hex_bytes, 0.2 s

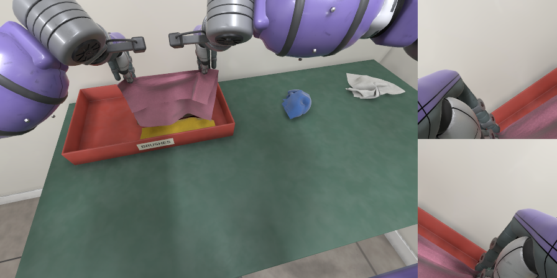R -13 274 431, -4 98 20, -20 -20 96, 0, tips 15 39 124, 22 50 125, 4 47 125, -12 47 121. L -197 272 391, -4 98 20, 20 21 -96, 0, tips 15 -40 125, 22 -50 125, 6 -49 125, -13 -47 122. Base. Head -12 54. Camera 550, 0 81 59, 100 0 0

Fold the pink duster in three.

800800800800800800FFF800800800800800800800800800800800800800800800800800800FFF800800800800800800800800800800800800814881815800800
